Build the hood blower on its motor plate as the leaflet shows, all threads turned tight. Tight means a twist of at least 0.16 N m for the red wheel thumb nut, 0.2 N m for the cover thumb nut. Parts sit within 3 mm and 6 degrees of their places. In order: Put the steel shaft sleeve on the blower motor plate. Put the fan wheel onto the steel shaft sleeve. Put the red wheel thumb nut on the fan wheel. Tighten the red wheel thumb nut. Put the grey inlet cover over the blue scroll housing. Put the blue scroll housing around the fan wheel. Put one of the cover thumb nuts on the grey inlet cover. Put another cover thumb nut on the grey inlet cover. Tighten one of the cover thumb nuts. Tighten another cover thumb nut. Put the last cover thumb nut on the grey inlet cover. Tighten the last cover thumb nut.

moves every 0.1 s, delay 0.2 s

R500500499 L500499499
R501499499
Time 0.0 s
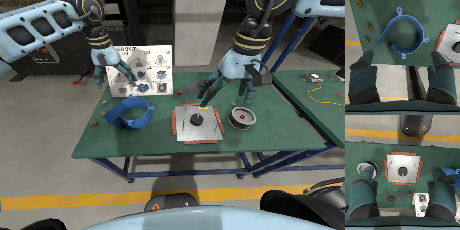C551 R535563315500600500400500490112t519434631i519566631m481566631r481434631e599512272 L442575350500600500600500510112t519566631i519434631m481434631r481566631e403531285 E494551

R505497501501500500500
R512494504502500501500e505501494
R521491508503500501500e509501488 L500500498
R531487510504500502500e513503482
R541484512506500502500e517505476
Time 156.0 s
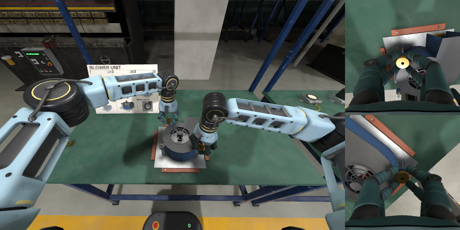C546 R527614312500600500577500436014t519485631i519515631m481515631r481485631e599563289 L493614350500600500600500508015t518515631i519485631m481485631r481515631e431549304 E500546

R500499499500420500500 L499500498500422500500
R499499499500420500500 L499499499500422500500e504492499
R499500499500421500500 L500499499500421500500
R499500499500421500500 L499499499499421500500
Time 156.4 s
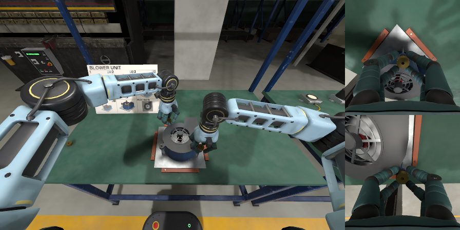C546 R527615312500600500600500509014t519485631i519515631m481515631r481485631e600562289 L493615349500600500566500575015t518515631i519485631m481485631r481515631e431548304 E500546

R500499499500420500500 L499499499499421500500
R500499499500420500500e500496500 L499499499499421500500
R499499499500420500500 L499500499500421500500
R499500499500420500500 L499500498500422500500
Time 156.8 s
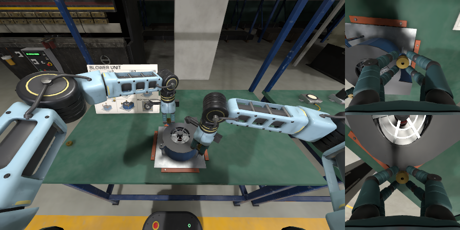C546 R527614312500600500556500583014t519485631i519515631m481515631r481485631e600562289 L493614349500600500483500599015t518515631i519485631m481485631r481515631e432545304 E500546

R499500499499420500500 L500499499500422500500
R500500499499421499500t500505500i500495500m500496500r500505500 L500499499499422500500t500495500i500505500m500506500r500495500e507491498
R500499499500421499500 L500499499499421500500
R500499499500425500500i500495500m500496500r500505500 L499499499500425500500t500495500i500505500r500495500
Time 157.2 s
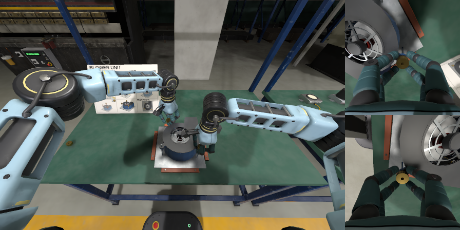C546 R527614312500600500460500591013t519486631i519515631m481515631r481486631e600561289 L493614349500600500409500541013t518515631i519486631m481486631r481515631e434542303 E500546

R499499499500445500500t500505500i500494500m500496500r500505500 L499500498500446500500t500495500i500506500m500506500r500495500
R499500499500468500500t500505500i500494500m500496500r500505500 L499499499500469500500t500495500i500505500m500506500r500495500
Rt500505500i500494500m500496500r500505500 Lt500495500i500505500m500501500r500495500
Rt500504500m500495500r500504500 Lt500495497i500508496m500510495r500491496
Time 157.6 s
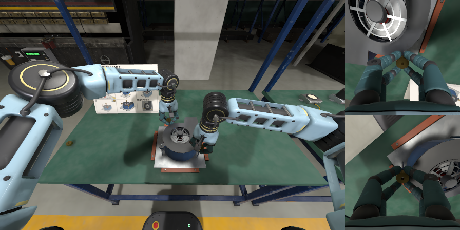C546 R527614312500600500412500547000t519492631i519508631m481510631r481492631e599561289 L493614349500600500403500475000t518508631i519492631m481492632r481509631e435539302 E500546

Rt500501500i500498499m500497500r500501500 Lt500484491i500524486m500525485r500476486
Rt500511495i500483491m500485493r500516492 Lt500477486i500535475m500536475r500466476
Rt500520489i500470481m500473483r500528482 Lt500477486i500534475m500534475r500467475
R500499499500514500500t500524485i500464474m500467476r500535475 L499499498500514500500t500479486i500534473m500533474r500467474
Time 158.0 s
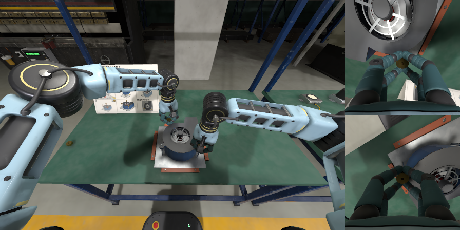C546 R527614312500600500410500543000t519494632i519507632m481507631r481493632e600561289 L493614350500600500404500471000t519505630i519494631m481496630r481505630e435539302 E500546

R500499499500538500500t499524483i500464471m500465472r500536471e500498500 L499499498500537500500t500481489i500532477m500530478r500469478
R500499499500559500500t499521486i500468476m500471478r500531476 L499499498500558500500i500532476r500469477
R500499499500572500500t499522485i500466473m500469476r500533474 L499499498500571500500t499480488i500534474m500532476r500467475
R500499499501577500500t499524483i500462468m500466472r500536469 L499500498500576500500t499477484i500538468m500535471r500463469
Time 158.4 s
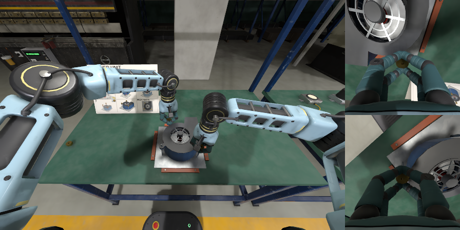C546 R527615312500600500428500569000t520497630i519504631m481503629r481497630e600561288 L493615349500600499400500503000t519502629i519495631m481498629r481505630e435541302 E500546

R500499499501579500500t499527480i500459463m500463467r500539464 L499500498501578500500t499475482i500541463m500537466r500460464
R499499499501580500500t499528479i500458461m500462465r500541462e499499501 L499499498501579500500t500475481i500542460m500538464r500459461
R499499499500580500500i500458460 L499500498500579500500
R499499499500580500500 L499500498500579500500
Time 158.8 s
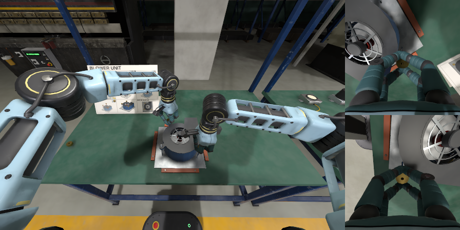C546 R527615312500600500495500600000t520498630i519504631m481503629r481497630e600562289 L493615350500600500428500570000t519501628i519494631m481499629r481505631e434543303 E500546

R499499499500580500500r500541461 L499499498500579500500
R499499499501580500500 L499500498500579499500t499476483
R499499499501580500500i500457459 L499500499500579499500
R499499499501580500500e498500501 L499500499501579499500
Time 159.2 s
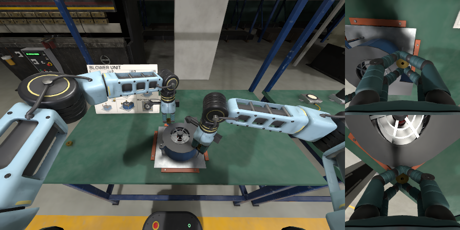C546 R527615312500600500582500558000t520498630i519505632m481502629r481496631e599562289 L493614349500600499519501598000t520500627i519493632m481499629r481507631e432546304 E500546

R499499499500580500500 L499500499501579500500
R499499499500579500500 L499500499501579500500
R499499499500579500500t498525481 L499500499501579500500
R499499499500580500500i500456458 L499500498500579500500e500503500
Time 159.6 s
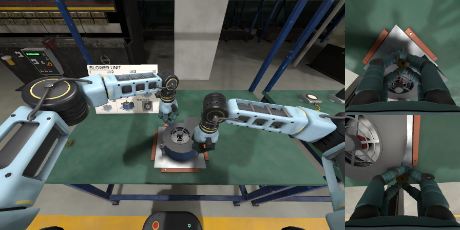C546 R527615312500600500599500483000t520500628i519506632m481502629r481495631e600562289 L493615350500600500582500557000t519500627i519493632m481499629r481507631e432548304 E500546

R499499499501580500500r500543459e499498501 L499499499500579500500
R500499499501580500500 L500499499500579500500
R500499499500580500500 L500500498500579499500
R500499499500580500500 L500500498500579499500
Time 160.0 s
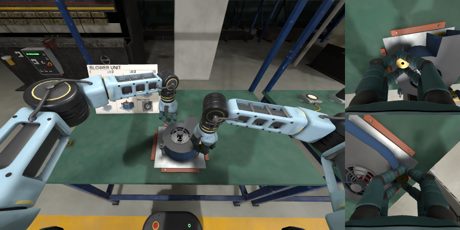C546 R527615312500600500549500413000t520500628i519507633m481502629r481494632e599563289 L492614349500600500596500472000t519500627i519493632m481499629r481507632e431549304 E500546

R500499499500580500500 L499500498500579499500t499477483
R500499499500580500500 L499500498500579500500
R500499499500580500500 L499500498501579500500
R500499499500580500500t499522484i500458462m500466470r500541463 L499499498500579500500t499480486i500542464m500535469r500459465
